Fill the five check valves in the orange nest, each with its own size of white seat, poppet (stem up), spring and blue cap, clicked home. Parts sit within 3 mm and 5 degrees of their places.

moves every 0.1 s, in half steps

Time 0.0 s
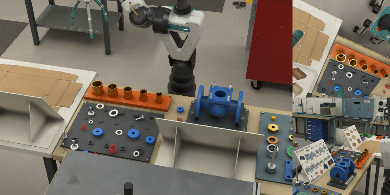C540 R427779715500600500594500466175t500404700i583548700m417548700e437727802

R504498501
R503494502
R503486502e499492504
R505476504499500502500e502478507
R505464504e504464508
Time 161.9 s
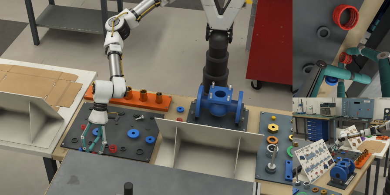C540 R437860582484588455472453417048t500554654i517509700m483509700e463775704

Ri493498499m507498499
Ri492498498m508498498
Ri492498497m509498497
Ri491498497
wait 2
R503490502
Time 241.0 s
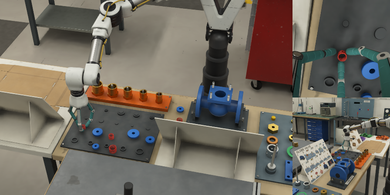C540 R420857622500600500588500452023t500482700i515509700m484509700e456755703

Rt500504499i496498499m504498499
R503494502t500511496i488493495m513493495
R502488504t500512496i486492494m514492494
R505482504t500512496i485491494m515491494
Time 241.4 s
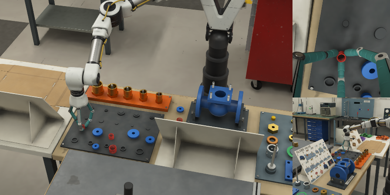C540 R420857622500600500588500452015t500487699i512507699m487507699e456755703

R511472509t500513496i482490493m518490493
R523464515
R545460530e472474549
R567462544t500511496i484490493m517491493e467470566
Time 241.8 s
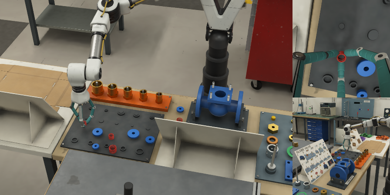C540 R423852624500600500588500452014t500487699i511507699m487507699e453751709

R586466559
R598468565i485491494m516492494
R605470570i483491494m517491494
R608470570
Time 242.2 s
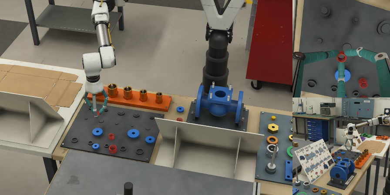C540 R439846635499600500588501452014t500487698i512507699m487508699e447747724

R606470569
R606470569
R606470569t500510497i484492494m516491494
R606472569
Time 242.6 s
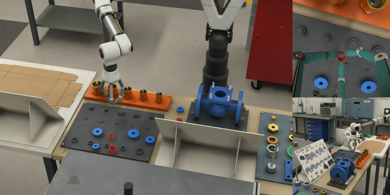C540 R459841649499600500588500452014t500488698i511507699m487507699e444745738

R606472569t500509497i486492494m515492494
R606472569m514493495
R602472568t500508498i487493495
R595476563i486493495m515493495
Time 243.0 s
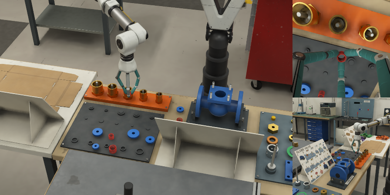C540 R475837660499600499588500452015t500487699i511507699m487508699e443744744

R581482555
R569490545i487493495m514494495
R550500533t500507498i488494496m512494496
R534506521i489495496m511495496
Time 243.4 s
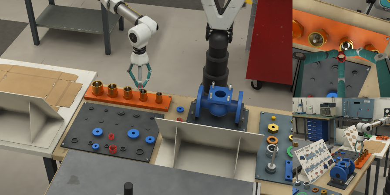C540 R488835668500600500588500452015t500487699i512507699m487508699e443744746

R519506512t500506498i490495496
Rm510496496
Rt500505499m510496497
Rt500506498m511495496
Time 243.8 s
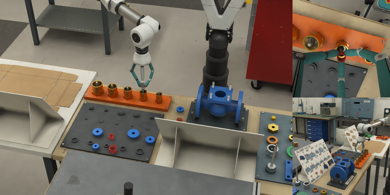C540 R490836670500600500588500452015t500487699i512507699m487508699e443745746

Ri488494496m512494496
Ri489495496
hold
R503498500t500507498i488495496
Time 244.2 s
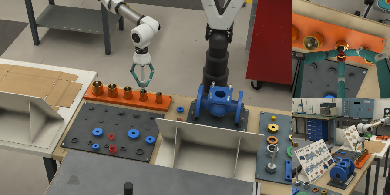C540 R490836670500600500588500452015t500487699i512507699m487508699e443745746

R501500498
hold
hold
hold
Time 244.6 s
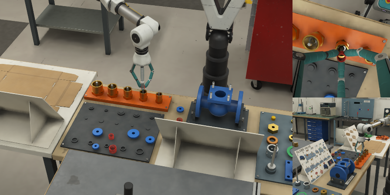C540 R490836670500600500588500452015t500487699i511508699m487508699e443745746

R503504502e499496504
R504512505e499494504
R504520505
R503522502
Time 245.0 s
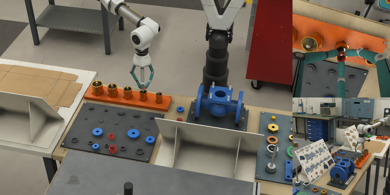C540 R490839670500600500588500452015t500487699i511508699m487508699e443744746

R502520501t500506498i490494496m512495496
R503516500
hold
Ri488495496m513494496
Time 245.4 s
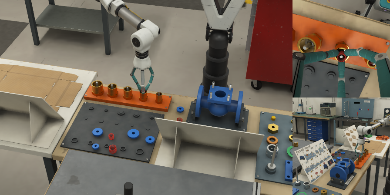C540 R490842670500600500588500452015t500487699i512507699m487508699e443745745

R502500501t500507498i487494495m513494495
Rt500508498i486494495m514493495
hold
Rt500506498i489495496m511495496
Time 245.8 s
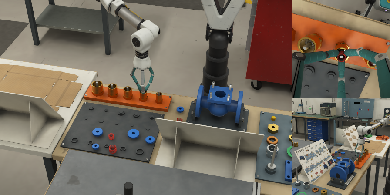C540 R490842670500600500588500452015t500487699i512507699m487508699e443745745

Rt500502500i496498499m504498499
R502500504t500499500i501500500m499500500
Rt500498500m499501500
Rt500498500i502501500m498501500
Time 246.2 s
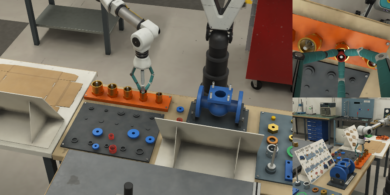C540 R490842670500600500588500452017t500485699i512508699m486509699e443745745

R502500501t500498500i503501500m498501500
Rt500494500i507504500m494503500
Ri509504501m492504501
Rt500496500i509504501m491504501
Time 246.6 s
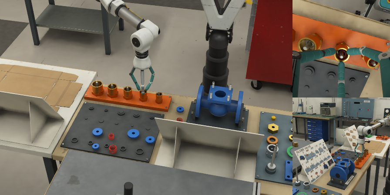C540 R490842670500600500588500452031t500479699i519511699m480512699e443745745

Ri505502501m496502501
Ri500500501m501499500
Ri498499500
R503496502m502499500
R503490502
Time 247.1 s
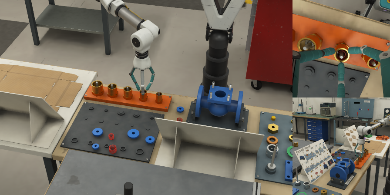C540 R490842670500600500588500452032t500478699i520511699m480512699e443745745

R500482500
R496474489
R487474475
R473482449
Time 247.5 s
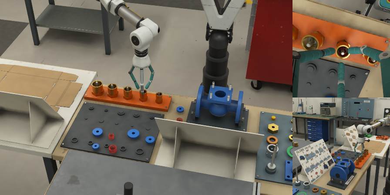C540 R488838667500600500588500452032t500478699i520511699m480511699e443744743

R459494426
R447504404
R442512392
R438516387e512506421
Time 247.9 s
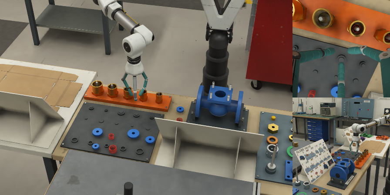C540 R480839653500600501588500452032t500478699i520511699m480511699e444745734

R436516386e517504415
R436514386
R435516387
R435516387
